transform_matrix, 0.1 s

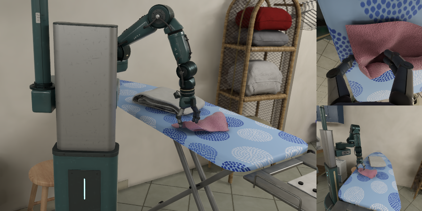R 96 -394 935, 8 -12 -99, 52 -84 14, 62, tips 0 -39 122, 10 38 123, -10 38 123. Camera -1167 -163 1385, 95 -8 -29, -6 -100 6
matrix: 0.850 0.521 0.075 0.096 0.527 -0.842 -0.119 -0.394 0.002 0.141 -0.990 0.935; gripper: 0.062; thumb: 0.000 -0.039 0.122; index: 0.010 0.038 0.123; middle: -0.010 0.038 0.123

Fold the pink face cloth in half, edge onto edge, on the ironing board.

matrix: 0.850 0.523 0.064 0.090 0.527 -0.844 -0.097 -0.385 0.004 0.116 -0.993 0.935; gripper: 0.063
